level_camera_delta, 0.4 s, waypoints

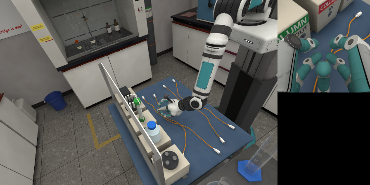R 22 694 589, -72 58 38, 69 59 41, 25, tips 0 -28 146, 27 -9 147, 7 10 146, 12 -17 93, -11 -4 147. Base. Camera 775, -12 66 75, 98 18 0

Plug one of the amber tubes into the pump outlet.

R429514626493555504501t500500500i500500500m501500500r500500500l500500500 B500500500
